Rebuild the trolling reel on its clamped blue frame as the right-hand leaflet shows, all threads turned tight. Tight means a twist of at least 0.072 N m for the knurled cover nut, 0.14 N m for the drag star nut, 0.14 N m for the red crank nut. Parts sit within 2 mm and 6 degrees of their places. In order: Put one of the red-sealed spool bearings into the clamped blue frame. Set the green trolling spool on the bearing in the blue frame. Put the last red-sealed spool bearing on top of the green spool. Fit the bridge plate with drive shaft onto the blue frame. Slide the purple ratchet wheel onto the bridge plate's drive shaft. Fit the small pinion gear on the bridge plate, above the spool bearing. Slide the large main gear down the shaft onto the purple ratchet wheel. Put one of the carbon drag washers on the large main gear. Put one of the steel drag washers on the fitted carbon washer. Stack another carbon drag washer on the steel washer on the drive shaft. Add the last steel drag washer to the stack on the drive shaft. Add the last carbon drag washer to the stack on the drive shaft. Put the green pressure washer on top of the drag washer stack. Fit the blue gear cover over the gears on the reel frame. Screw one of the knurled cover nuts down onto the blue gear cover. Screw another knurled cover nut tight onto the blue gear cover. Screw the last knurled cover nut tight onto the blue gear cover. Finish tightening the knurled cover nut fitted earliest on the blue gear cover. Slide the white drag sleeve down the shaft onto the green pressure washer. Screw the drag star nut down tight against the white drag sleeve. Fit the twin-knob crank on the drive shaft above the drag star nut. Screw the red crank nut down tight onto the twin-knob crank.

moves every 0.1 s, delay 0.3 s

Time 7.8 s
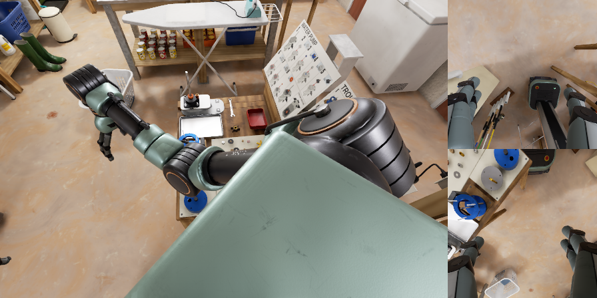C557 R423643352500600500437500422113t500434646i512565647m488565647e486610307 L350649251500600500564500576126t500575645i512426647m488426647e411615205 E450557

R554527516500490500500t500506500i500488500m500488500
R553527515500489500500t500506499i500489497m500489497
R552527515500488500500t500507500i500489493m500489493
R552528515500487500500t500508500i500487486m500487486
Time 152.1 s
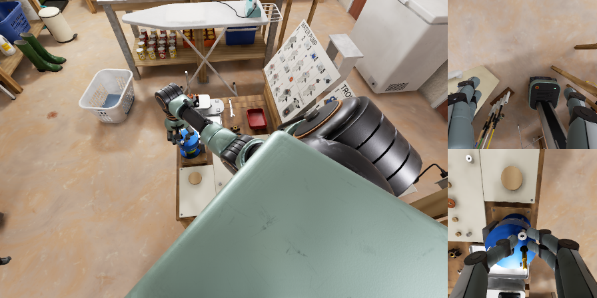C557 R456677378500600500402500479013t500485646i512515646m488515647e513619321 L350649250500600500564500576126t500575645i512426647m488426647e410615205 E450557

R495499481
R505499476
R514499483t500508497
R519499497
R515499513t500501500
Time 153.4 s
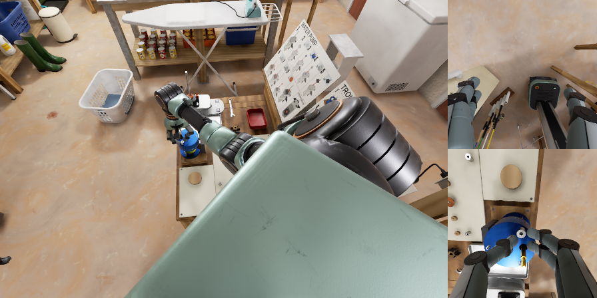C557 R454677377500600500402500479014t500483646i512515647m488514646e511618320 L350649250500600500564500576126t500575645i512426647m488426647e410615204 E450557

R518499497
R513500513t500501500
R505500523
R494500524
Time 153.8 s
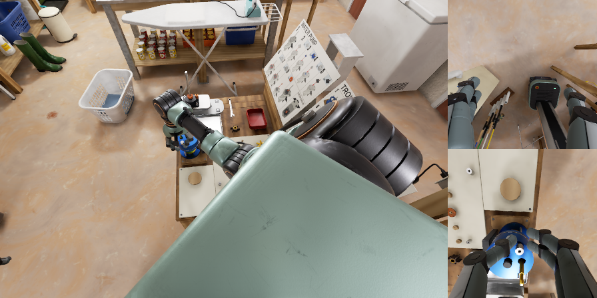C557 R458677370500600500402500479013t500485645i512515646m488514647e517623316 L350649251500600500564500576126t500575645i512426647m488426647e410615205 E450557

R486500518m500493498
R483498501
R487498487
R498499477
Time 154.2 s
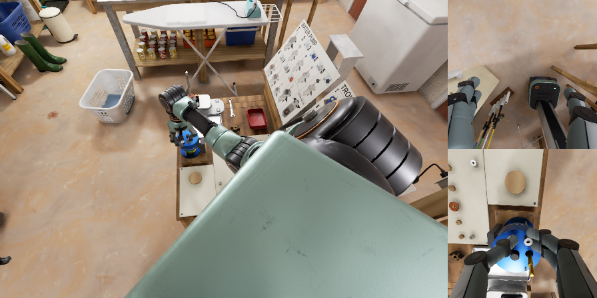C557 R458678377500600499402500479014t500485646i512515646m488516647e513619322 L350649251500600500564500576126t500575645i512426647m488426647e410615205 E450557

R508499472m500501500
R515499480t500507497
R519499496t500504498
R514500513t500501500
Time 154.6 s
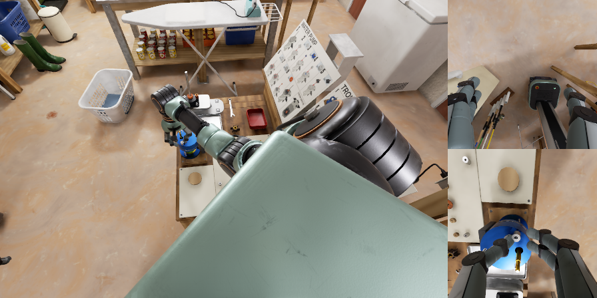C557 R455677373500600500402500479018t500479647i512515646m488514647e513621316 L350649250500600500564500576126t500575645i512426647m488426647e410615204 E450557

R505500524
R493499525m500497499
R486500517m500492498
R483499501
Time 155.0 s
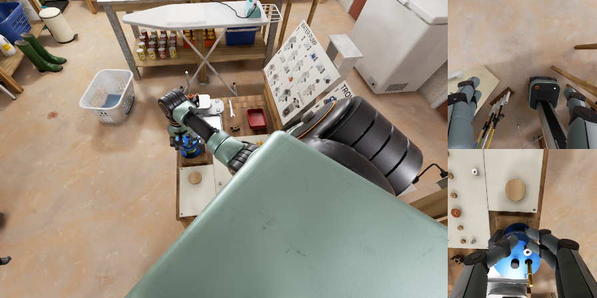C557 R460677373500600500402500479015t500485645i512515646m488520648e517621320 L350649251500600500564500576126t500575645i512426647m488426647e410615206 E450557

R487499487m500499500
R498498477
R508499473
R515499480t500507497
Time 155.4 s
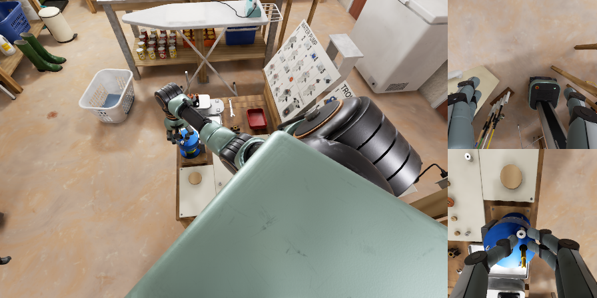C557 R455678377500600500402500479014t500483646i512515647m488514646e511619320 L350649250500600500564500576126t500575645i512426647m488426647e410615204 E450557

R518499496t500504498
R513500513t500501499
R505500523t500499500
R495500521
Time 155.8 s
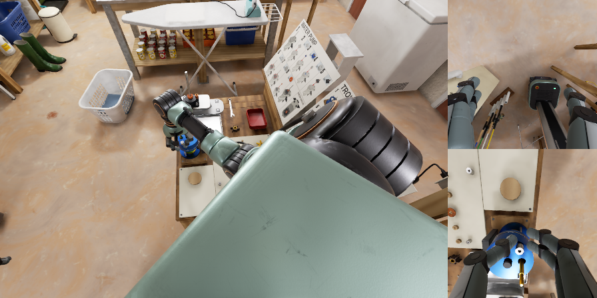C557 R458677370500600500402500479012t500485645i512515646m488514647e517623316 L350649251500600500564500576126t500575645i512426647m488426647e410615205 E450557

R489500513m500492498
R490499503
hold
Rm500501500
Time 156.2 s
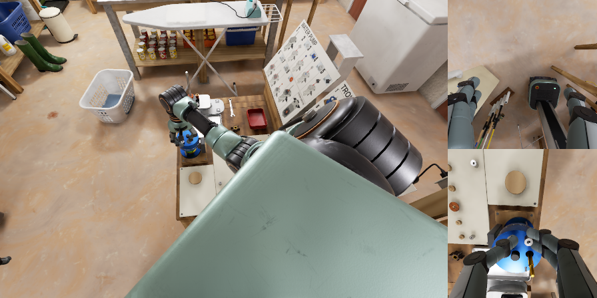C557 R458678377500600499402500479013t500485645i512514646m488516647e514619321 L350649251500600500564500576126t500575645i512426647m488426647e410615205 E450557

Rm500501500
hold
hold
hold
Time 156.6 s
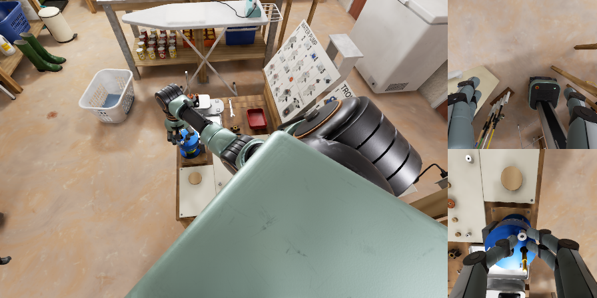C557 R456678377500600500402500479013t500484645i512515646m488514647e513619321 L350649251500600500564500576126t500575645i512426647m488426647e410615205 E450557

R501499500
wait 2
R494498495
R489498489
R496498482500499500500
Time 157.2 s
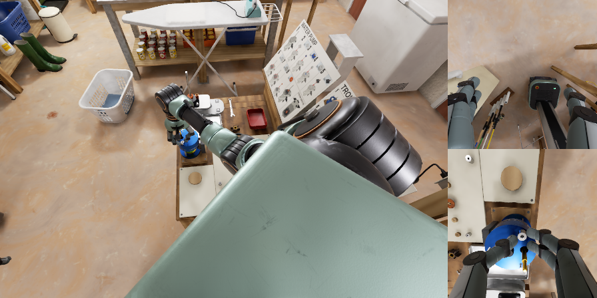C557 R456678378500600500402500479013t500484645i512515646m488514647e513619321 L350649250500600500564500576126t500575645i512426647m488426647e410615205 E450557

R506499477t500505499
R515499483t500508498
R519499497t500504499
R515500513t500501500
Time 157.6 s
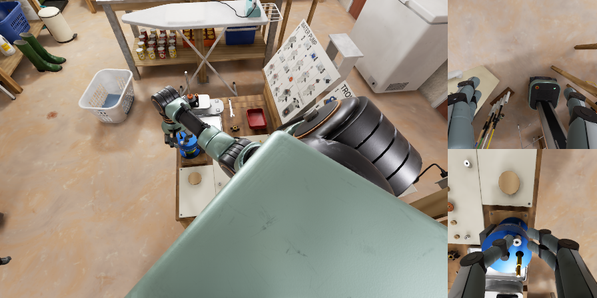C557 R455677371500600500402500478015t500482646i512515646m488514647e513621316 L350649250500600500564500576126t500575645i512426647m488426647e410615204 E450557

R505500523
R494499525t500499500
R486500518t500499500m500491498
R482499502
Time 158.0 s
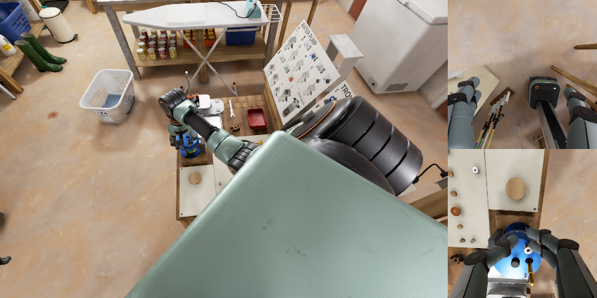C557 R460677375500600500402500478016t500485645i512515646m488522648e517621320 L350649251500600500564500577126t500575645i512426647m488426647e410615206 E450557

R487499487m500499500
R498498476
R509499473
R515499481t500507498
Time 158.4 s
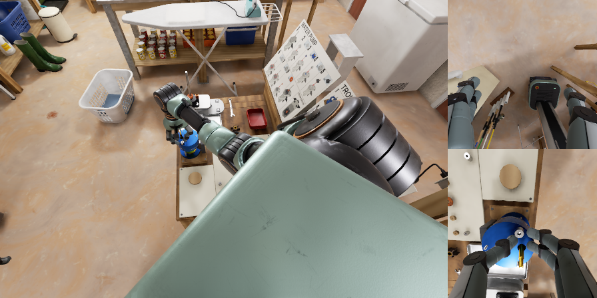C557 R454677376501600500402501478018t500479647i512515646m488514647e511618320 L350649250500600500564500576126t500575645i512426647m488426647e410615204 E450557

R519499496t500504499
R514499513t500501500
R505500524
R493500525m500497499
